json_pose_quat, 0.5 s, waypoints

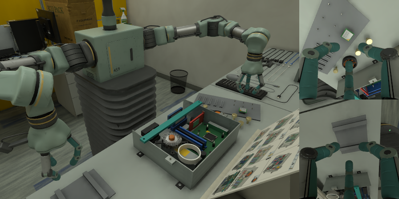R 402 -453 170, 0 -1 -100, -74 67 0, 45, tips 0 -30 147, 26 15 146, -26 15 147. L 560 387 139, 5 1 -100, 100 -8 5, 44, tips 0 30 147, 26 -15 147, -26 -15 147. Base. Camera 833 -525 587, -62 59 -51, 70 72 -2
{"right": {"position": [0.402, -0.453, 0.170], "rotation": [0.001, 0.405, -0.914, 0.003], "gripper": 0.045, "thumb": [0.000, -0.030, 0.147], "index": [0.026, 0.015, 0.146], "middle": [-0.026, 0.015, 0.147]}, "left": {"position": [0.560, 0.387, 0.139], "rotation": [0.012, 0.734, 0.679, 0.024], "gripper": 0.044, "thumb": [0.000, 0.030, 0.147], "index": [0.026, -0.015, 0.147], "middle": [-0.026, -0.015, 0.147]}, "base": [0.000, 0.000, 0.000]}

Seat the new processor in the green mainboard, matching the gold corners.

{"left": {"position": [0.601, 0.397, 0.070], "rotation": [0.028, 0.581, 0.813, 0.036], "middle": [-0.026, -0.015, 0.146]}}
